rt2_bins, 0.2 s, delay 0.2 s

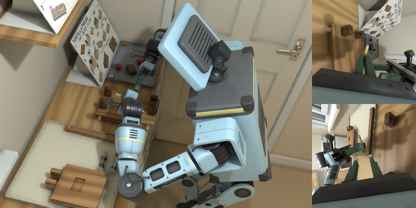R 419 -96 195, 23 78 -58, 26 -62 -74, 34. L 464 -47 169, 33 -80 -51, -24 -59 77, 6. Base. Camera 226 1167 1380, 5 -71 -71, -98 -18 10

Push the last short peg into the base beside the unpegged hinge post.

0 128 128 128 128 128 128 175 128 128 128 119 151 142 255 128 128 128
